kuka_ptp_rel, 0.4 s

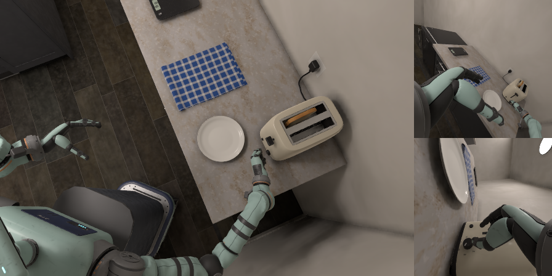R joints 10 50 12 80 103 -45 -76, 540 -518 71, 68 -21 -70, 61 70 38, 16, tips 12 19 104, 13 60 106, 6 36 58. L joints 103 58 -50 140 -140 87 -40, 333 -35 424, 14 -92 -35, -93 -25 27, 81, tips 13 10 103, 18 -89 104, 3 -89 105. Torso joints 321. Camera 314 -378 1114, 20 8 -98, 37 -93 0

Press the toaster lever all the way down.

R: PTP_REL {A1 3.22, A2 13.81, A3 -9.43, A4 11.29, A5 -20.07, A6 -5.65, A7 30.00}
R: GRIP(17.0)
R: SET_thumb({thumb_x -0.1, thumb_y -0.4, thumb_z 1.0})
R: SET_middle({middle_x 0.0, middle_y 0.1, middle_z 2.3})
